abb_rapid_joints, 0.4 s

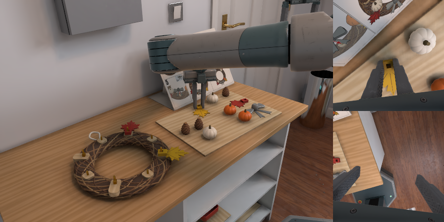R joints 98 55 -81 118 -78 101 -95, 512 -289 280, -1 0 -100, -34 -94 0, 128. L joints 80 32 -96 93 80 -79 34, 629 164 22, 0 0 -100, -47 -88 0, 21. Torso joints 689. Base. Camera -156 850 576, 73 -48 -49, -57 -82 -5
T_ROB_R: MoveAbsJ [98.4,55.0,-81.5,118.1,-78.2,101.4,-95.5], vmax, fine, tool0;
T_ROB_R: g_MoveTo 128.0;
T_ROB_L: MoveAbsJ [79.6,32.3,-96.0,93.3,80.1,-79.0,34.2], vmax, fine, tool0;
T_ROB_L: g_MoveTo 21.4;
Set_torso [689.2];
Set_base [0.0,0.0,0.0];

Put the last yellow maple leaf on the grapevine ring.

T_ROB_R: MoveAbsJ [98.4,55.0,-81.4,118.2,-78.2,101.4,-95.4], vmax, fine, tool0;
T_ROB_L: MoveAbsJ [83.7,34.6,-94.2,96.3,83.6,-82.8,26.8], vmax, fine, tool0;
T_ROB_L: g_MoveTo 0.4;
Set_base [0.0,-0.1,0.0];
